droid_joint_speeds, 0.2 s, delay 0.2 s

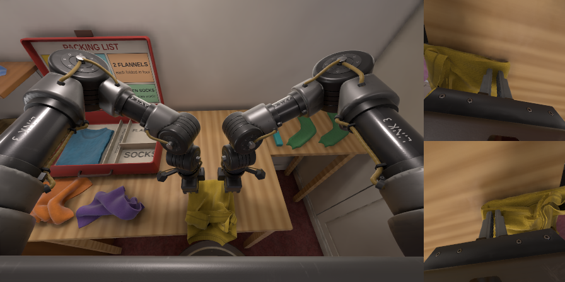R joints 91 7 -116 118 -62 -12 107, 377 -56 36, 0 7 -100, -100 -3 -1, 6. L joints 92 7 -117 120 -62 -13 111, 374 62 37, 0 -7 -100, 100 3 0, 12. Torso joints 687. Base. Head 0 52. Camera 125 0 626, 62 0 -79, 0 -100 0

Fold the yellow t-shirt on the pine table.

[0.00, 0.00, 0.00, 0.00, 0.00, 0.01, -0.01, 0.93, 0.00, 0.01, 0.00, -0.01, 0.00, 0.00, -0.01, 0.93, -0.001, 0.000, 0.000, 0.00, 0.00, 0.00]
